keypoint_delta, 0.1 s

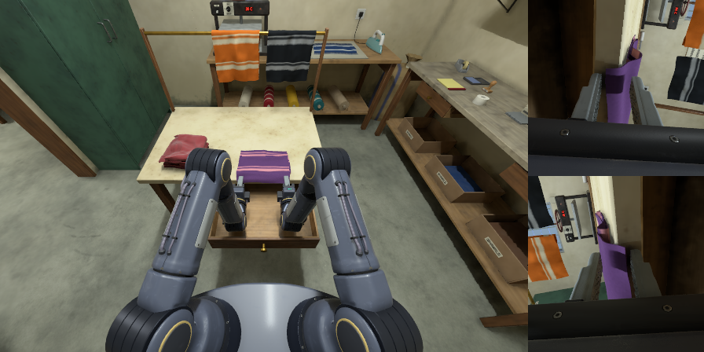R 100 706 557, 0 17 99, 0 99 -17, 30. L -104 711 559, 1 17 99, 0 -99 17, 30. Base. Head 0 50. Camera 1509, 0 77 64, 100 0 0

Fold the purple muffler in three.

R500495500500506499500497501 L500495499500504499500495500 B500500500 E500500
